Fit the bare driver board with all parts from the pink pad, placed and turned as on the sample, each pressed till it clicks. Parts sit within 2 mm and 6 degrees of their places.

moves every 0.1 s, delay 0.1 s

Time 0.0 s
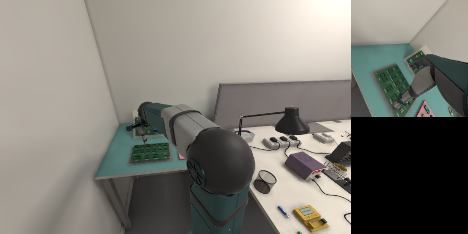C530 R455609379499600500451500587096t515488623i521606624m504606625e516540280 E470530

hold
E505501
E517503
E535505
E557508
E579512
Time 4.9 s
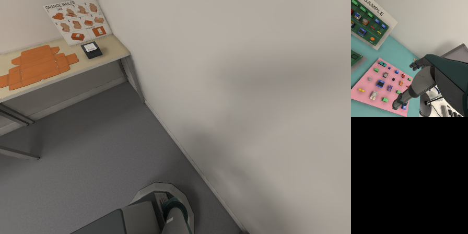C558 R528597071500600500541500409096t515488623i521606624m504606625e476528175 E655558

B500500470
B500500483
R500500500 B499500492
R501500500 B497500490
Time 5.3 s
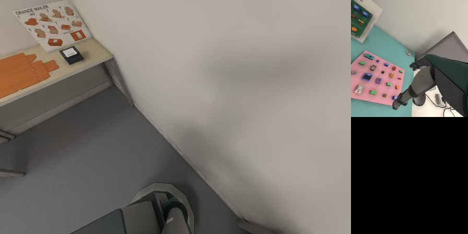C558 R528597071500600500542500409096t515488623i521606624m504606625e476528175 E655558

B494500478
R499500500 B490500464
B486501452
B482501441
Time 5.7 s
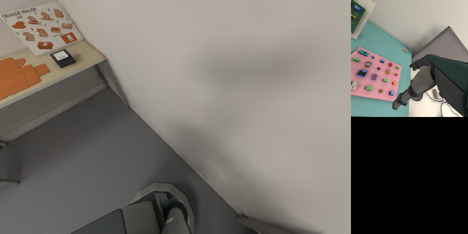C558 R528597071500600500542500409096t515488623i521606624m504606625e476528175 E655558

R499499500 B480501433
B478501427
B477502423
R499500500 B477502422
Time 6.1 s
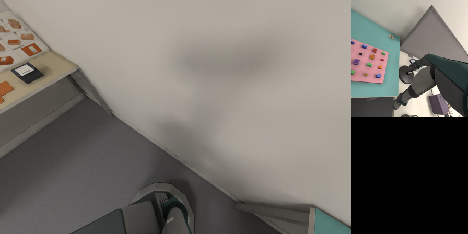C558 R528597071500600500541500409096t515488623i521606624m504606625e476528175 E655558

R499500500 B478502425
B479501430
B481501435
B483501443
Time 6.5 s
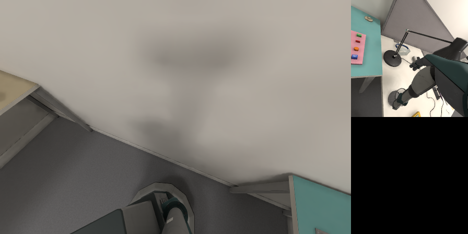C558 R528597071500600500541500409096t515488623i521606624m504606625e476528175 E655558

B486501453
R501500500 B490501467
B494500480
B498500491
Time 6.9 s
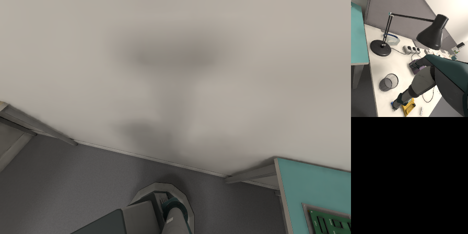C558 R528597071500600500542500409096t515488623i521606624m504606625e476528174 E655558

R500500501 B503500489
B507500477
R500501499 B511500460
R499500498 B515500446
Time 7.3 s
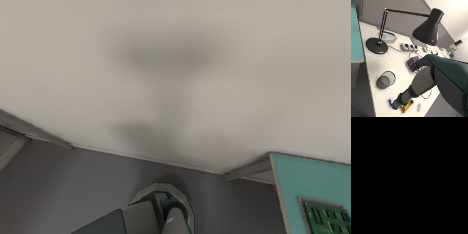C558 R528597071500600500542500409096t515488623i521606624m504606625e476528175 E655558

B518499436
B520499428
R499500500 B521499425
B521499425
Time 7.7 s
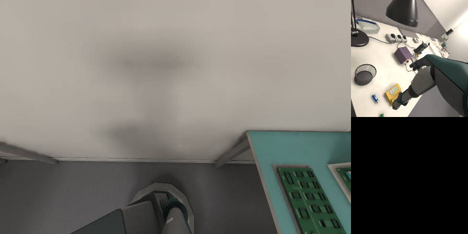C558 R528597071500600500542500409096t515488623i521606624m504606625e476528175 E655558

B520499428
B518499435
B515499445
R500500500 B511499458
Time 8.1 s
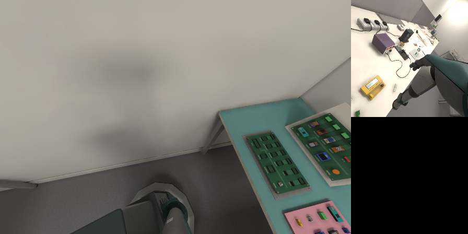C558 R528597071500600500541500409096t515488623i521606624m504606625e476528175 E655558

B507500473
R500500501
R501500501
hold
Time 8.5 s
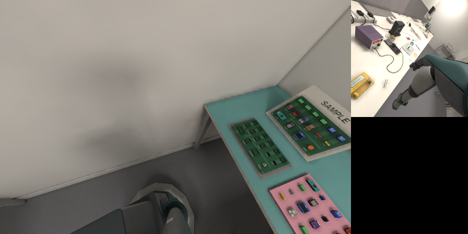C558 R528597071500600500542500409096t515488623i521606624m504606625e476528175 E655558

hold
hold
hold
E498500
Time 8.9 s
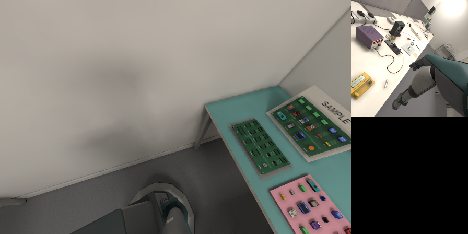C558 R528597071500600500542500409096t515488623i521606624m504606625e476528175 E655558

E484498
E459495
E426491
E394487
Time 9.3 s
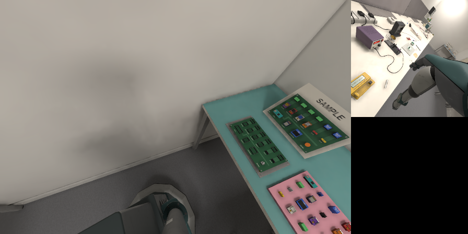C557 R537597073500600500547500412096t515488623i521606624m504606625e479528173 E652558

E368484
E352482
E347482
E354482
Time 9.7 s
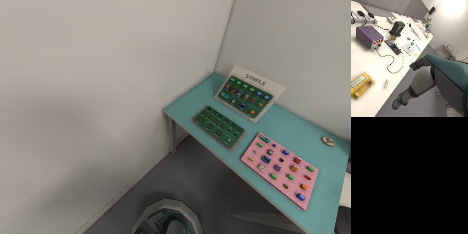C554 R607599109500600500583500445096t515488623i521606624m504606625e508530170 E623554

E372485
E400488
E435492
hold
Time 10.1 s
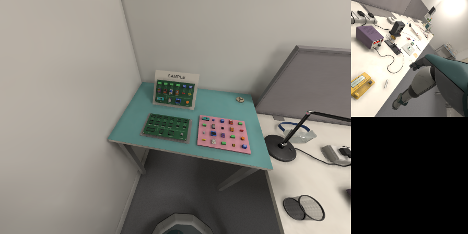C550 R654600186500600500600500498096t515488623i521606624m504606625e538531183 E590550

hold
hold
hold
hold
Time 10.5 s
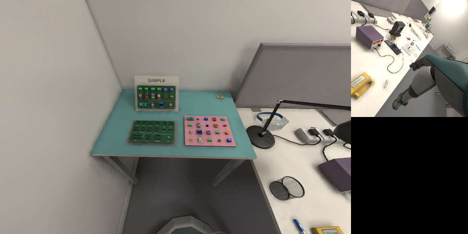C549 R658601205500600500599500510096t515488623i521606624m504606625e543532188 E583549

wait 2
Rm500497500
Ri498500500m500480498
Ri496500500m500453483
Ri495500500m502445459
Rm502462455
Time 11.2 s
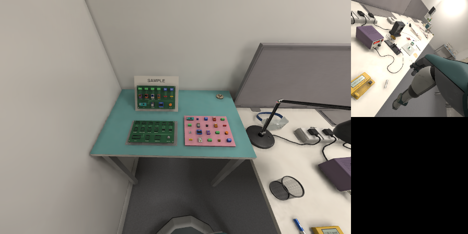C549 R658601205500600500599500510084t515488623i518605624m504569615e543532188 E583549

Ri498500500m502486469
hold
Rm500500496
Rt500502501i500498501
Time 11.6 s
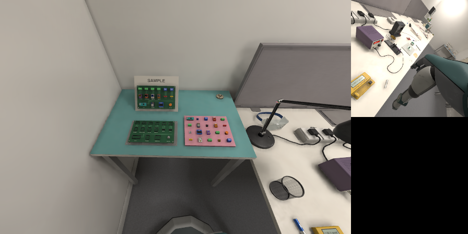C549 R658601205500600500599500510072t515488623i516605624m506544576e543532188 E583549

R489500511500497500500t500512501i500489501
R475500527500493500500i500489501
R465500537500491500500t500512501i500487500
R463501540501490500500t500507499i499487500
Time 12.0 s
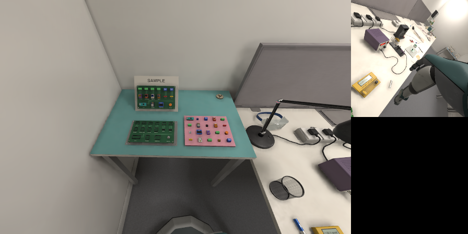C549 R651601211500600500599500517055t515499626i516594625m506544575e539531188 E583549

R463502541501489500500t500506499i500487500
R463501542501488501500t500509499i500487500
R463502543501488501500t500511500i500488500
R462503543501487501500t500511500i500488500
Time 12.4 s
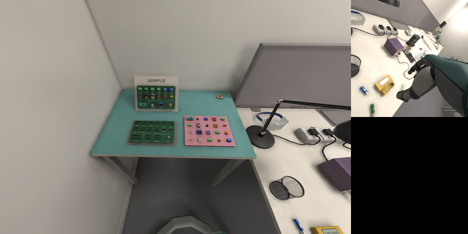C549 R636601227500600501595500532037t515509624i515577625m506544575e529531186 E583549

R461503543501487501500t500511500i500490500
R462503543501487501500t500509500i500495500
R462504544501486501500t500510500i500497500
R461505544501486501500t500503499i500495499m500500499
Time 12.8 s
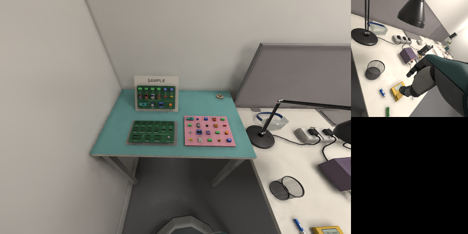C549 R621603244499600501587500549019t515521625i515567625m506544575e524532182 E583549

R461505543501486501500t500501500i500499500
R461506543501486501500t500504499i500496499
R460506543501486501500t501516496i502486496m500500498
R460507543501486501500t500504500i500501500m500500501
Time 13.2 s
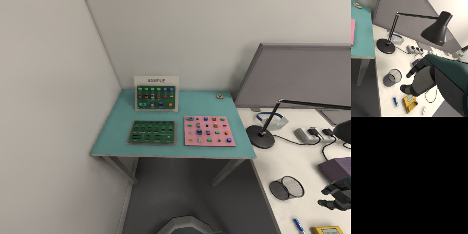C549 R607605261499600501575500566012t515527624i516563625m506544574e525532180 E583549

R460507543501486501500t500506499i500495499m500500499
R460507543501486501500t499495502i498508502m500500501
R460508543501486501500
R460508543501487501500
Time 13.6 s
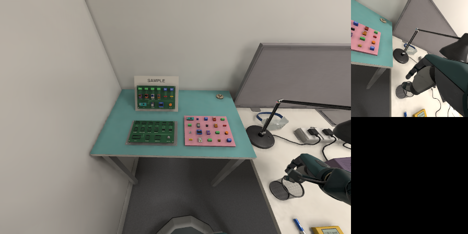C549 R592608278498600501560501580006t515532624i516561624m506544573e529531182 E583549

R460509542501488501500
R460509542502488501500
R460510541501488501500
R460510541501489501500
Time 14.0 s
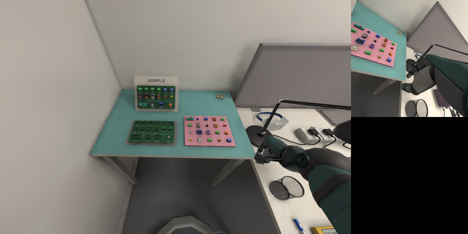C549 R577612294497600501545500589010t515529624i515564625m506544574e534531189 E583549

R460510541501489501500
R460511541501490501500
R460512540501491501500
R460512540501491501500
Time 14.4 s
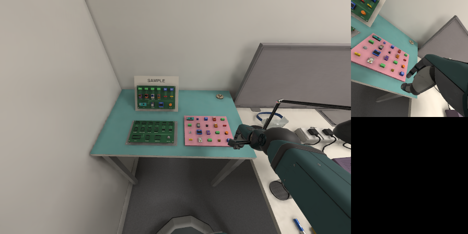C549 R562617311496600500531501595010t515529624i515564625m506544574e537532201 E583549

R460512540501491501500
R461513540501492501500
R461513540501492501500
R461513539501493501500
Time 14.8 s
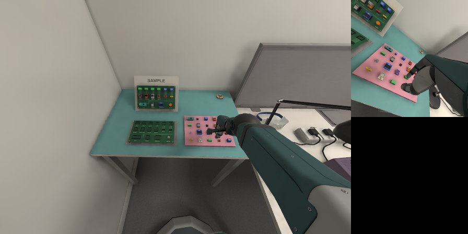C549 R547622327495600500519501598010t515529624i515564625m506544574e537536215 E583549

R462514539501493501500
R462515539501494501500
R462515539501494501500
R463515538501494501500
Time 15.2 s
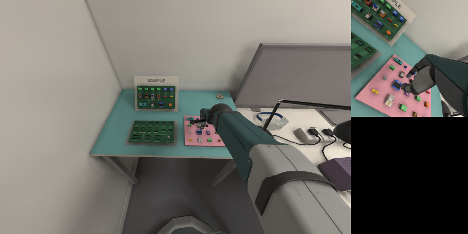C549 R532628344494600499510501600010t515529624i515564625m506544574e534543230 E583549

R470513530501496500500
R480508519501497500500
R490503510
R495501504
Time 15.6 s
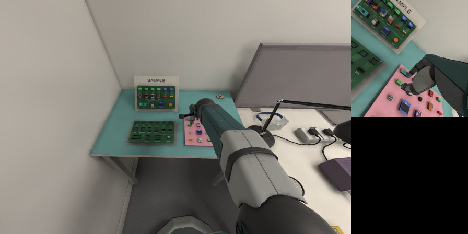C549 R522632354494600499504501600010t515529624i515564625m506544574e531551242 E583549

R498501502
hold
hold
hold
R500507501501500500500
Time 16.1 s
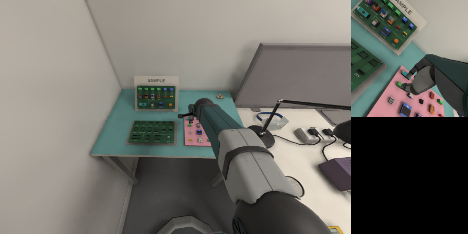C549 R521633355494600500504500600010t515529624i515564625m506544574e530552243 E583549

R500515503
R500517502
R500513501
R500507500
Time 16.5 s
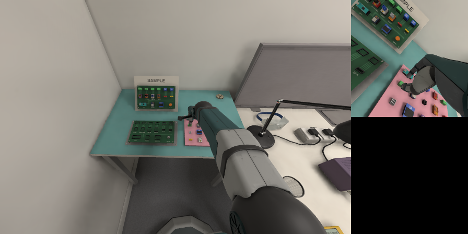C549 R521637356494600500504500600010t515529624i515564625m506544574e530553244 E583549

R500504500
hold
R500500499
hold
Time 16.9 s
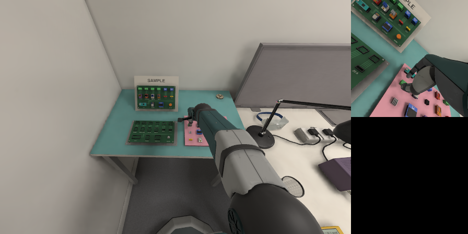C549 R521640356494600501504500600010t515529624i515564625m506544574e530554245 E583549

hold
hold
R501508500
R502516500
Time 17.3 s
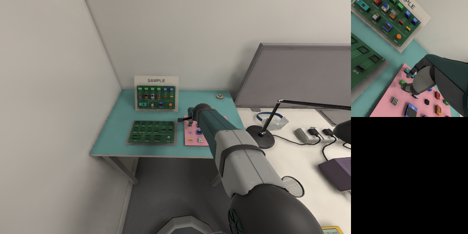C549 R521640356494600501504499600010t515529624i515564625m506544574e530554245 E583549

R502515500
R501507500
hold
hold
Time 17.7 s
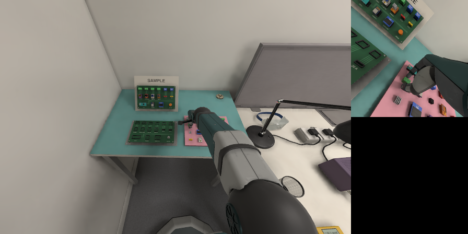C549 R521645356494600501504499600010t515529624i515564625m506544574e530556247 E583549

hold
Rt500499500
Rt500505500i500496500
hold
Ri500496500
Rt500504500i500496500
Rt500504500i500496500
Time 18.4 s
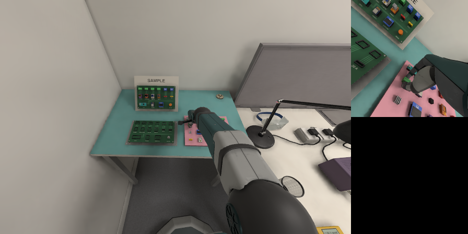C549 R521645356494600501504500600005t515533624i515561625m506544574e530556247 E583549

Rt500504500i500495500
Rt500502499i500498499
Rt501506498i501494498m500500498
R500499499m500500497
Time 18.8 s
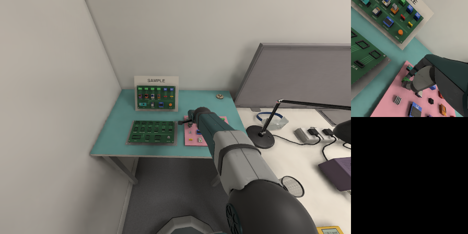C549 R521644356494600501504499600002t515535625i516559626m506544574e530556247 E583549

R500496499t501507498i501493498m500500497
R500490500m500500497
R501483500m500500497
R494479502500500501500m500500497
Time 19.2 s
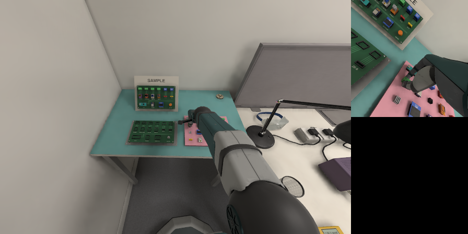C549 R521643356494600501504500600001t515535624i516558625m506544571e530555246 E583549

R482478506501501503500
R469483511501501504500m500500497
R461491514502500505500
R456498516502499505500
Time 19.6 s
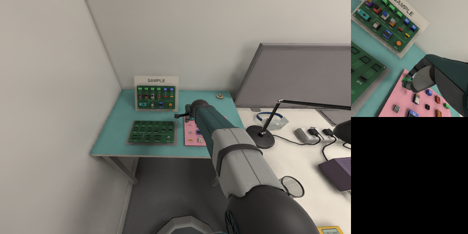C549 R515634359491600502505499600001t515535624i516558625m506544567e528554245 E583549

R454500516502499505500m500500498
R462501513501499504500
R476500507
R488500503
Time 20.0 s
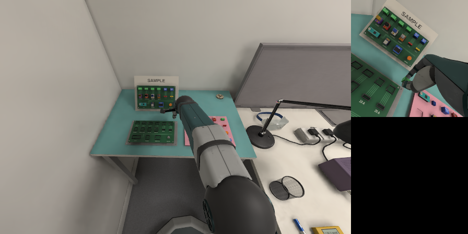C549 R497634365484599503503497600001t515535624i516558625m506544565e522560250 E583549

hold
hold
hold
hold
